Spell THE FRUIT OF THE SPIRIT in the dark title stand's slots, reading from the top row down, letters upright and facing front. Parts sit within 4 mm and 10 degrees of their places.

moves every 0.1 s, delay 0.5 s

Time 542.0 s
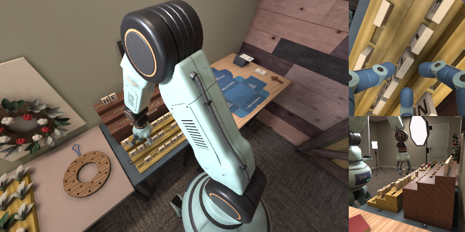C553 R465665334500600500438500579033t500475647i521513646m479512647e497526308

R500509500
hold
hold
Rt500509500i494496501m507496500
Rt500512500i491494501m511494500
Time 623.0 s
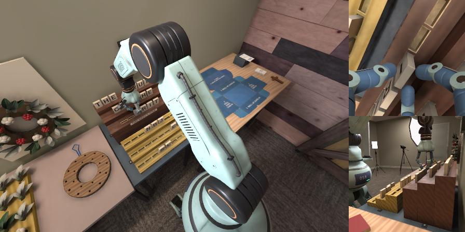C553 R448646375500600500438500578030t500476646i519512646m481512646e497535319

R547513499
R547513499
R546513498
R545513498
R546514498
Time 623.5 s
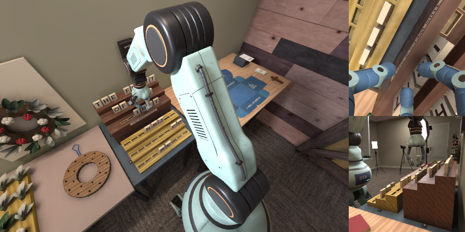C553 R468644374499600500438500578033t500475646i521512647m479512646e507527317

R545516498
R537520497501500499500
R529525495
R519525495
R509520496
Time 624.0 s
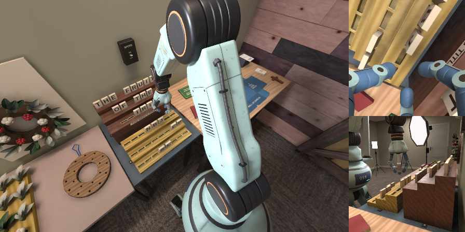C553 R493651373499600500438500578033t500475646i521512647m479512646e517524319

R504512497
hold
hold
hold
R500509500
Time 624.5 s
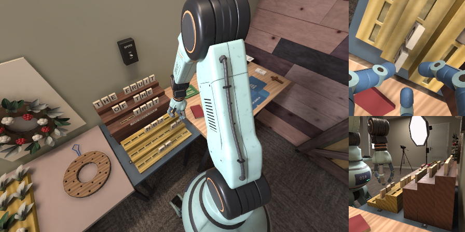C553 R509663370500600500438500578033t500475646i521512647m479512646e520527325

R500518500
R500520501
R500517500
R500509500
R500503499
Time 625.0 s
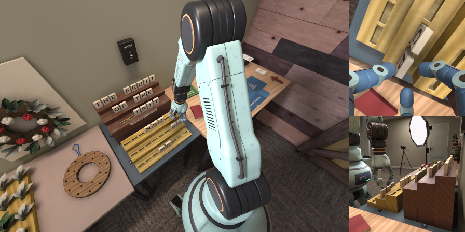C553 R510666370500600500438500578033t500475646i521512647m479512646e520529326

R500500500
Rt500505500i495497500m505497500
Rt500511500i489494500m510494500
Rt500511500m510494500
Rt500502499i495497498m504498498
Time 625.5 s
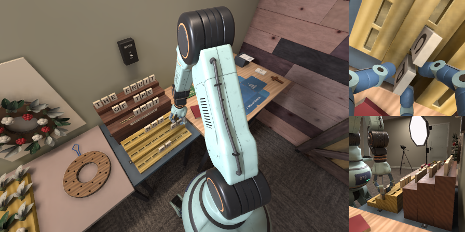C553 R510673370500600500438500578033t500475646i521512647m479512646e519533331

Rt500511494i485491490m515491491
Rt500521487i475484480m526485480
R500499500t500526484i470482475m530482476
R500490500t500527483i476483479m524483479
R500480500t500526484i476483478m524483479
R499470499
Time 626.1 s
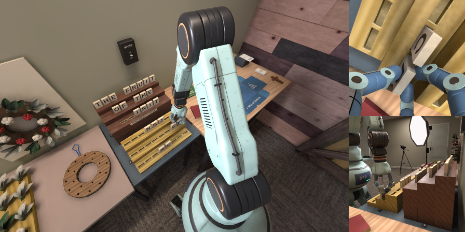C553 R510673370500600500438500578016t500483646i513508647m486508646e519533331

R495462499
R484460497m523483478
R473464494
R461474492
R453484490499500500500
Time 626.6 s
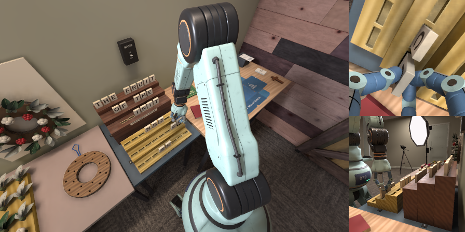C553 R510667370500600500438500578005t500485645i505507642m495507642e520528325

R450489490
R451490490
R450490489
R450490489
R451490489
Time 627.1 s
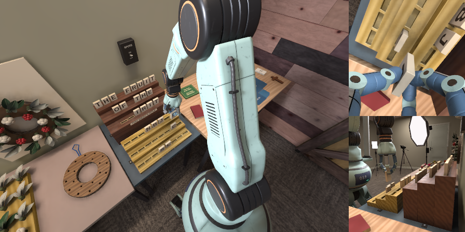C553 R496649367500600501438500578005t500486645i505507642m495507642e516521314

R451491490
R450494494
R452498499
R460506509
R471513518
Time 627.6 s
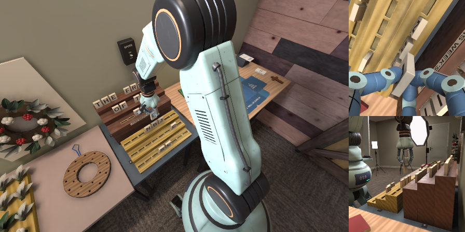C553 R468643362501600500438500578005t500486645i505507642m495507642e506522310

R480515519
R488512515
R495506508
hold
hold
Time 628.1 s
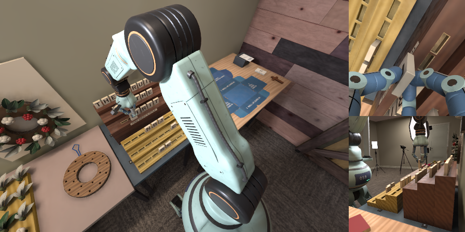C553 R442644364501600500438501578005t500486645i505507642m495507642e494532314

R500501500
R500503500
R500505500501500499500
R500505500
R500505500
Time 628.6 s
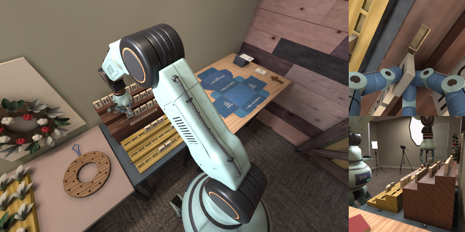C553 R439647368500600500438500578005t500486645i505507642m495507642e491537317

R500505501
R500506500
R500506500
R500505500
R500505500
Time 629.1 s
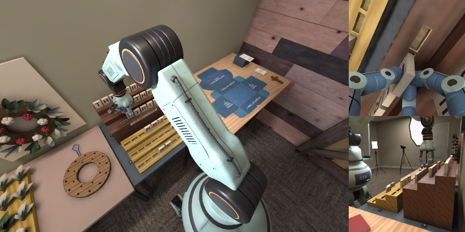C553 R439649368501600501438500578005t500486645i505507642m495507642e490538317

R500505500
hold
hold
hold
Rt500520488i481486484m518486484
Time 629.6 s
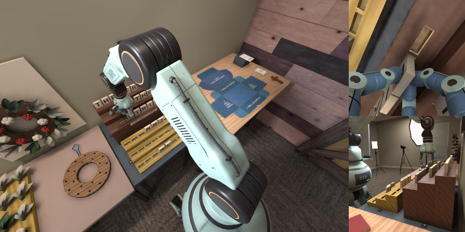C553 R439652368501600501438500578005t500486645i505507642m495507642e490539318

Rt500507496i496494496m503494496
Rt500495501i511503503m489503503
Rt500493502i514504504m486504504
Rt500493502i515505505m485505505
hold
Rt500498500i503501501m497501501
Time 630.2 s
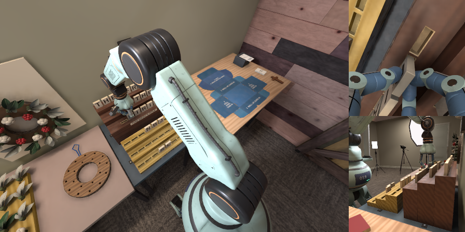C553 R439653368501600501438500578005t500485645i506507643m494507643e489540318

R500499500t500497500i502501500m498501500
R500489500i501501499
R500476501
R505470496
R512472489
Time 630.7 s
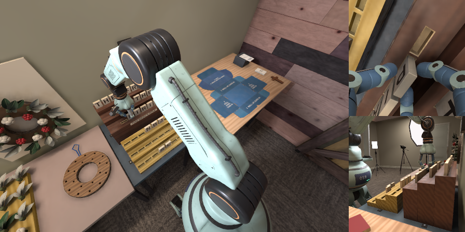C553 R439653368501600501438500578031t500477647i521512647m479512647e489540318

R522484481
R531499474
R535510471
R535515471
R535518471
